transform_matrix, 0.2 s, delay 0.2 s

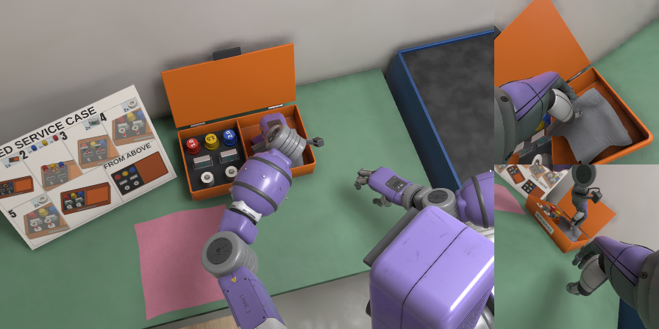R 398 -176 90, 24 8 -97, 91 33 25, 40, tips 15 19 124, 24 74 125, 6 75 125, -10 40 66. L 631 -26 75, 2 0 -100, -99 14 -2, 0, tips 15 -41 122, 20 -56 125, 4 -55 125, -13 -52 122. Base. Camera 69 255 1300, 39 -13 -91, -38 -93 -3
right matrix: -0.345 0.907 0.241 0.398 0.939 0.335 0.083 -0.176 -0.005 0.255 -0.967 0.090; gripper: 0.040; thumb: 0.015 0.019 0.124; index: 0.024 0.074 0.125; middle: 0.006 0.075 0.125; ring: -0.010 0.040 0.066
left matrix: -0.142 -0.990 0.022 0.631 -0.990 0.142 -0.003 -0.026 0.000 -0.022 -1.000 0.075; gripper: 0.000; thumb: 0.015 -0.041 0.122; index: 0.020 -0.056 0.125; middle: 0.004 -0.055 0.125; ring: -0.013 -0.052 0.122
base: 0.000 0.000 0.000

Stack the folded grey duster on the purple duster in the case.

right matrix: -0.345 0.907 0.241 0.398 0.939 0.334 0.084 -0.176 -0.005 0.255 -0.967 0.091
left matrix: -0.143 -0.989 -0.032 0.651 -0.990 0.143 0.003 -0.030 0.001 0.032 -0.999 0.051; thumb: 0.017 -0.052 0.118; index: 0.020 -0.047 0.122; middle: 0.004 -0.053 0.123
